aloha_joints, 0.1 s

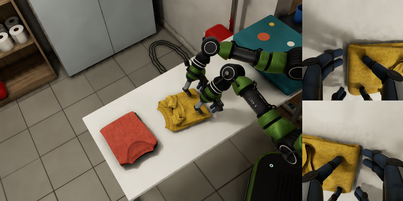R joints -4 15 87 36 -75 130, 598 -107 37, 0 9 -100, -58 -81 -8, 42, tips 0 -30 146, 12 28 147, -12 29 147. L joints -39 12 90 -43 -88 -106, 517 -21 37, 10 1 -100, 78 62 8, 38, tips 0 28 145, 12 -27 146, -12 -27 146. Torso joints 632. Base. Camera 360 689 1136, 30 -50 -81, -92 -37 -12
[-0.678, 0.216, 1.575, -0.749, -1.535, -1.851, 0.30, 0.000, 0.028, 0.145, 0.012, -0.027, 0.146, -0.012, -0.027, 0.146, -0.077, 0.258, 1.521, 0.620, -1.302, 2.270, 0.33, 0.000, -0.030, 0.146, 0.012, 0.028, 0.147, -0.012, 0.029, 0.147, 0.632, 0.000, 0.000, 0.000]

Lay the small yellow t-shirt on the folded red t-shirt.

[-0.677, 0.216, 1.547, -0.749, -1.520, -1.830, 0.30, 0.000, 0.028, 0.145, 0.012, -0.027, 0.146, -0.012, -0.027, 0.146, -0.077, 0.259, 1.492, 0.623, -1.279, 2.252, 0.33, 0.000, -0.030, 0.146, 0.012, 0.029, 0.147, -0.012, 0.028, 0.147, 0.632, 0.000, 0.000, 0.000]
